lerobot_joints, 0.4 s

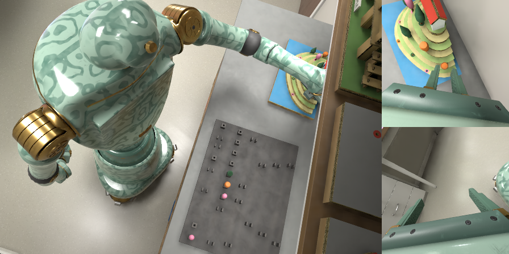R joints -2 20 -98 29 -83 51 26, -215 -260 529, -81 25 -53, 53 71 -47, 110. L joints 39 49 -12 86 73 -133 124, 498 558 959, 10 44 -89, 98 -22 1, 27. Torso joints 342. Base. Camera 425 -224 1945, -16 32 -93, 73 68 11
{"right_j1.pos": -2.0, "right_j2.pos": 20.4, "right_j3.pos": -97.8, "right_j4.pos": 28.7, "right_j5.pos": -83.3, "right_j6.pos": 51.0, "right_j7.pos": 25.8, "right_grip.pos": 100, "left_j1.pos": 39.5, "left_j2.pos": 48.6, "left_j3.pos": -12.5, "left_j4.pos": 86.3, "left_j5.pos": 73.2, "left_j6.pos": -133.2, "left_j7.pos": 123.7, "left_grip.pos": 25, "t1.pos": 342.1, "forward.pos": 0.0, "left.pos": 0.0, "turn_left.pos": 0.0}

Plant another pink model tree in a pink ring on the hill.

{"right_j1.pos": -2.0, "right_j2.pos": 20.5, "right_j3.pos": -97.8, "right_j4.pos": 28.7, "right_j5.pos": -83.3, "right_j6.pos": 51.0, "right_j7.pos": 25.9, "right_grip.pos": 100, "left_j1.pos": 35.6, "left_j2.pos": 48.4, "left_j3.pos": -14.1, "left_j4.pos": 98.3, "left_j5.pos": 73.7, "left_j6.pos": -127.7, "left_j7.pos": 112.6, "left_grip.pos": 28, "t1.pos": 342.1, "forward.pos": 0.1, "left.pos": -0.1, "turn_left.pos": 0.0}
